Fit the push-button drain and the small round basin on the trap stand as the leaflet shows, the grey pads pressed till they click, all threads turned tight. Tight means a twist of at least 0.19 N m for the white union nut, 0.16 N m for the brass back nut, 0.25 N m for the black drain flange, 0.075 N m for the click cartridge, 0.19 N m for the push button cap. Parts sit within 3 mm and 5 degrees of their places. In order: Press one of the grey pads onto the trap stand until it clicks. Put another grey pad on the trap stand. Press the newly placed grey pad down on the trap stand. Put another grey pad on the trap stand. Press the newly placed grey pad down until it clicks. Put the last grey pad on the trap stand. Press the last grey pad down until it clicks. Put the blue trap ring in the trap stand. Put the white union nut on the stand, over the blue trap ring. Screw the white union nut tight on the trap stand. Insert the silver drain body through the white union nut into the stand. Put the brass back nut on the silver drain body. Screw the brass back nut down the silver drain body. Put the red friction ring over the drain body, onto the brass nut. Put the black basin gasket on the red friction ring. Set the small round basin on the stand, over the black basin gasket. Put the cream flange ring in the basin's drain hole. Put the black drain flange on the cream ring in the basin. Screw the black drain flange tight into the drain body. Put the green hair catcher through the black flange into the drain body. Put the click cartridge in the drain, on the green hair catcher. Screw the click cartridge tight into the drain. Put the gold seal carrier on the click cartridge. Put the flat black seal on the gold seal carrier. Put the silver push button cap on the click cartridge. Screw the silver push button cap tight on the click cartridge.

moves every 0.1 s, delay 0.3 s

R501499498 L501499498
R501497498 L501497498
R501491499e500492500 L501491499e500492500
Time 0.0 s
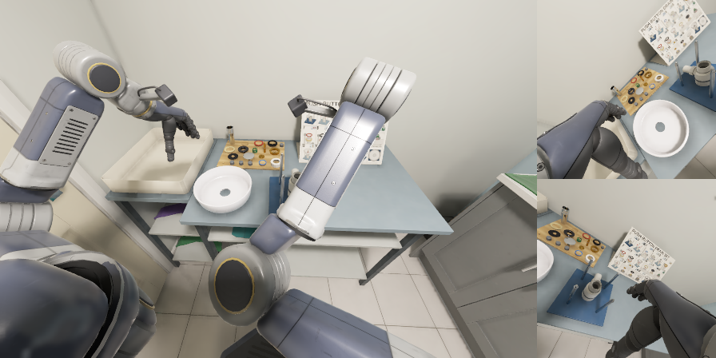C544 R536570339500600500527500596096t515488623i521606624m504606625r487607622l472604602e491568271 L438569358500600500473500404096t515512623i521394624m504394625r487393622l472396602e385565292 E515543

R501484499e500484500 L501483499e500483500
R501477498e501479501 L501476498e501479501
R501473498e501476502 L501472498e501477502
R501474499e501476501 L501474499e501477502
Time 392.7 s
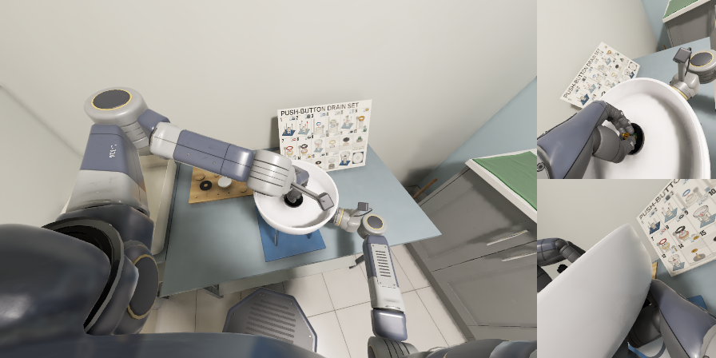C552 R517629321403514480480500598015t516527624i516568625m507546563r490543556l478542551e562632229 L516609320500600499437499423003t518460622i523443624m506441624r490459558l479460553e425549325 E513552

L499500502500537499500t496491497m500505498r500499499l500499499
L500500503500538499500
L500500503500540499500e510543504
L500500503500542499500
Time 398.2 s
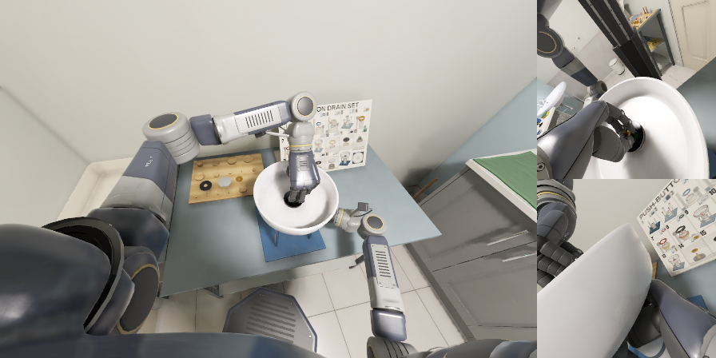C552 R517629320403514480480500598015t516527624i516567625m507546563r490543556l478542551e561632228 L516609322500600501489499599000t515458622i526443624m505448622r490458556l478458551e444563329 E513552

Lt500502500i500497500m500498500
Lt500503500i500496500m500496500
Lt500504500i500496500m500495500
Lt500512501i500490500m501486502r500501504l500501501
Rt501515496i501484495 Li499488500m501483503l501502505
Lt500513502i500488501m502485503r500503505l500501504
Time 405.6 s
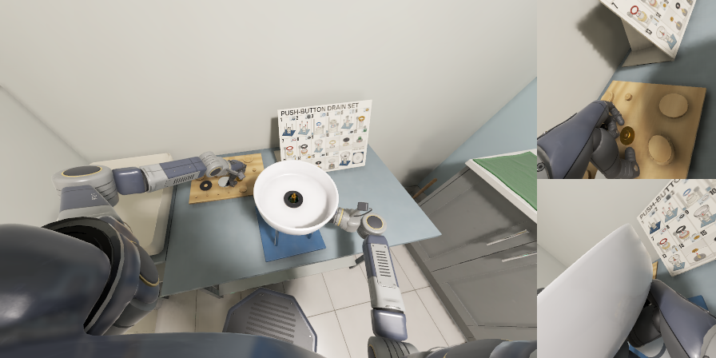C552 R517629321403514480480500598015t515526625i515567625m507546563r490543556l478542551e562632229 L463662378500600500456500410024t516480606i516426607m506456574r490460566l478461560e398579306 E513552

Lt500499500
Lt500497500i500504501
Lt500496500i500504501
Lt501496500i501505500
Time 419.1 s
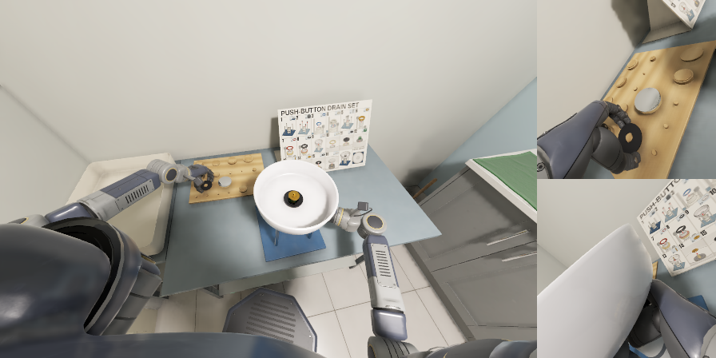C552 R517629321403514480480500598015t515527624i515567625m507546563r490543556l478542551e562632229 L428657367500600500463500407050t515486624i524421625m507422625r490460566l479461560e382584277 E513552

Lt500495499i500502500m500503499l500500497
Lr500500497
Li500503500r500500497l500499498
Lr500499498
L500499499r500499498l500499498
hold
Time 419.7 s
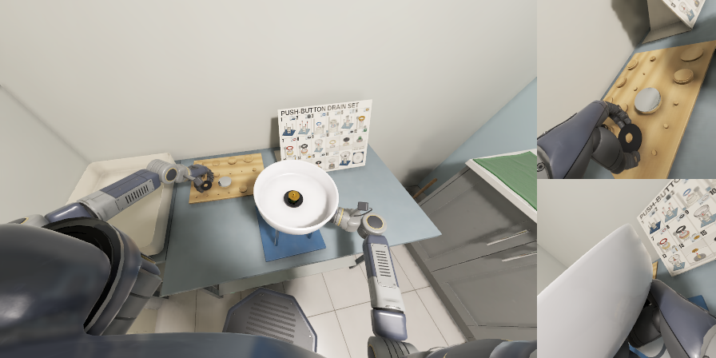C552 R517629321403514480480500598015t515527624i515567625m507546563r490543556l478542551e562632229 L428657367500600500463500407047t515485624i524422625m507423625r490460563l479461557e382584277 E513552

hold
hold
L499499499
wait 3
L503486497
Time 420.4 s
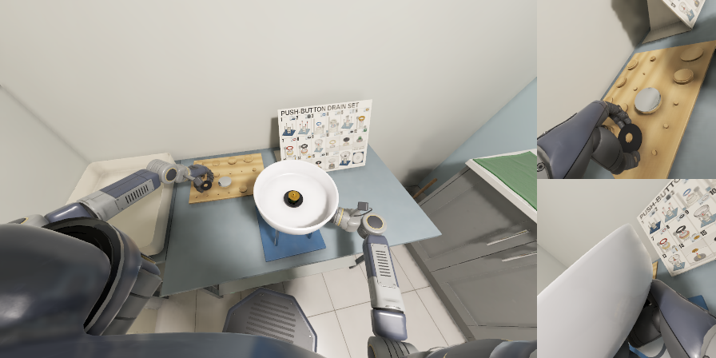C552 R517629321403514480480500598015t515527624i515567625m507546563r490543556l478542551e562632229 L428657367500600500463500407047t515485624i524422626m507423625r490459561l478460555e382584277 E513552

L507471493500501501500e494483500
L518461486e492478498
L528457479500502500500
L532456475500503499500
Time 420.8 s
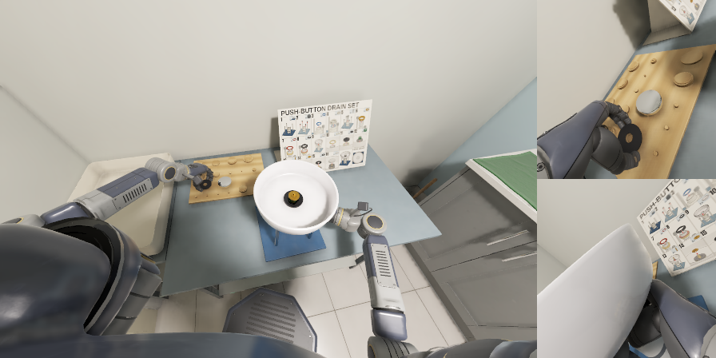C552 R517629321403514480480500598015t515527624i515567625m507546563r490543556l478542551e562632229 L429653366500600500463500407047t515485624i524422626m507423625r490459561l478460555e382583276 E513552

L533456474499503500500
L533456475499502500500e497479506
L534456475500502500500e499477510
L534456474500503500500e501478512
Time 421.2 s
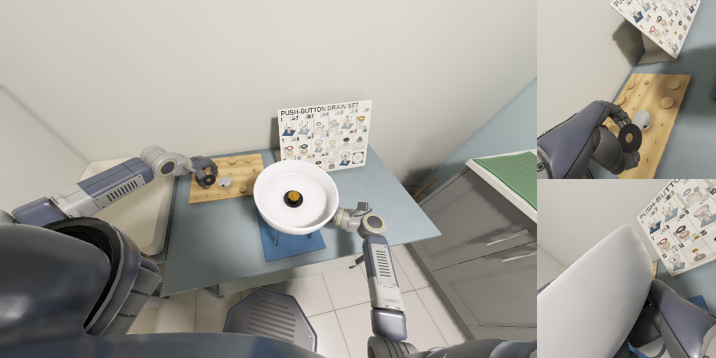C552 R517629321403514480480500598015t515527624i515567625m507546563r490543556l478542551e562632229 L440635357500600501460501408047t515485624i524423626m507423625r490459561l478460555e378575275 E513552

L533456474499503500500e502477515
L533456475499503500500e504476519
Re500500500 L534457475499503500500e508473522
L536462476500503500500e513473528
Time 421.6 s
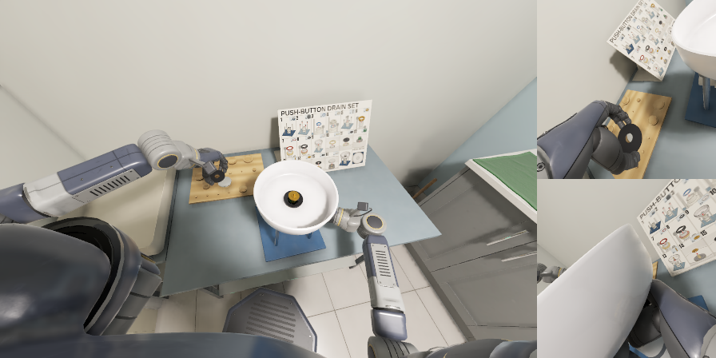C552 R517629321403514480480500598015t515527624i515567625m507546563r490543556l478542551e562632229 L455616346500600501457500410047t515485624i524423626m507423625r490459561l478460555e378566278 E513552

L538469477500503500500e517476532
L542478479499503499500e524477537
L546486480499504499500e532481542
L550496482500505500500e542498550
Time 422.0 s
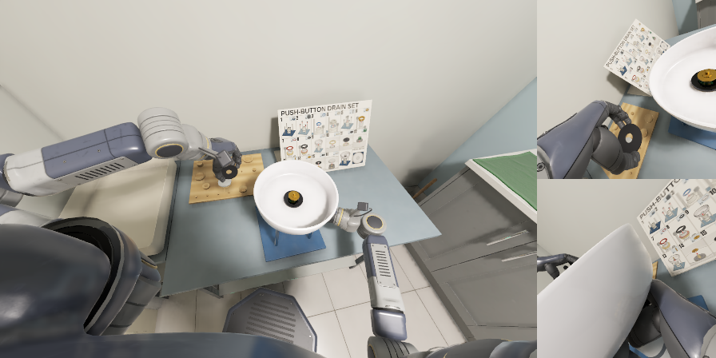C552 R517629321403514480480500598015t515527624i515567625m507546563r490543556l478542551e562632229 L470598336499600501453500412047t515485624i524423626m507423625r490459561l478460555e381554288 E513552

L553504484500505500500e550505551
L555509484500504500500
L554512484500504500500t501496500i499503499
L547516486500504499500
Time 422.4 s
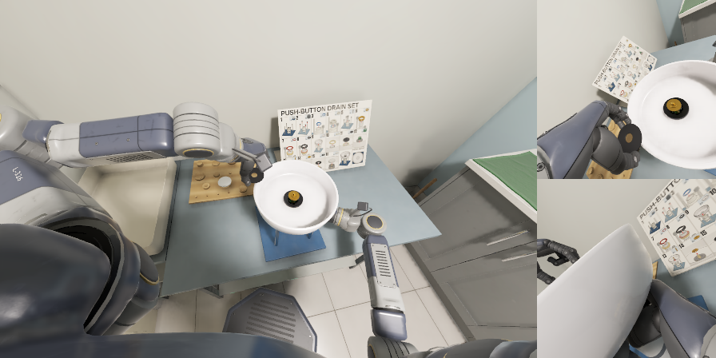C552 R517629321403514480480500598015t515527624i515567625m507546563r490543556l478542551e562632229 L491593327500600500447500415047t515485624i524423626m507423625r490459561l478460555e395547306 E513552

L536518489500504499500e539506518
Rt499516496 L519511494e522502508
L505503497
hold
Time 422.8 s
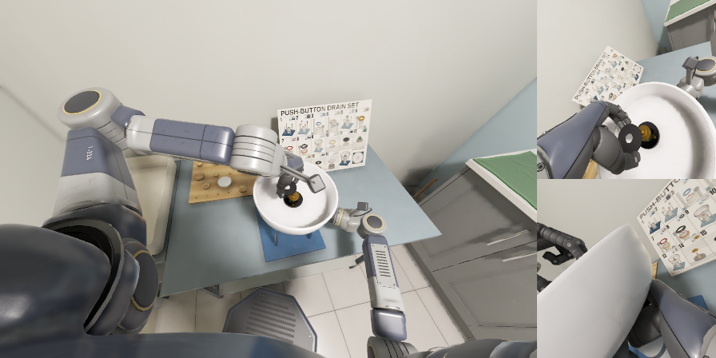C552 R517629321403514480480500598015t515527624i515567625m507546563r490543556l478542551e562632229 L512600321500600499442499418047t516485624i524423625m507424625r490459561l478460555e419548323 E513552

hold
hold
hold
hold
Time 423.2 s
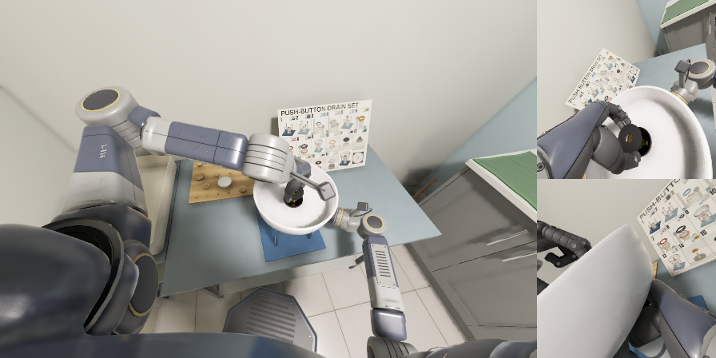C552 R517629321403514480480500598015t514527624i515567625m507546563r490543556l478542551e562632229 L516602320500600500441500419047t516485624i524423625m507424625r490459561l478460555e425549325 E513552

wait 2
L501506500
L501512500
L501512500
L501509499
L500505499
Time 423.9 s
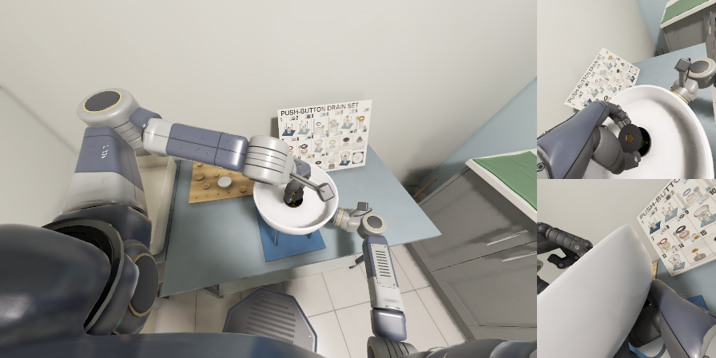C552 R517629321403514480480500598015t514527624i515568625m507546563r490543556l478542551e562632229 L516604321500600500441500419047t516485624i524423625m507424625r490459561l478460555e425549325 E513552

Lt499495500i500502500
hold
hold
Lt500498500i500501500m500501500
